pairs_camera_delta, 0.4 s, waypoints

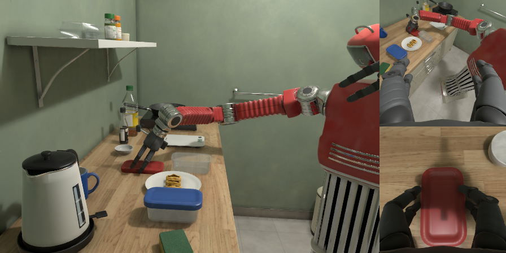R -204 147 1164, -55 80 26, 5 -27 96, 73, tips 18 -50 148, 18 39 147, -18 54 147, -18 -54 147. L 417 -96 662, -35 36 86, 87 -22 44, 126, tips 18 74 147, 18 -74 147, -18 -74 147, -18 74 147. Camera 494, 4 -96 -27

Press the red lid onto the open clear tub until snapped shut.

R: position x=+1 y=-34 z=-11 rotation rx=+0.0 ry=-0.5 rz=-0.1 grip=+15 thumb thumb_x=+0 thumb_y=-2 thumb_z=-1 index index_x=+0 index_y=+13 index_z=+0 middle middle_x=+0 middle_y=-3 middle_z=+0 ring ring_x=+0 ring_y=+3 ring_z=+0 | L: position x=+0 y=+0 z=+0
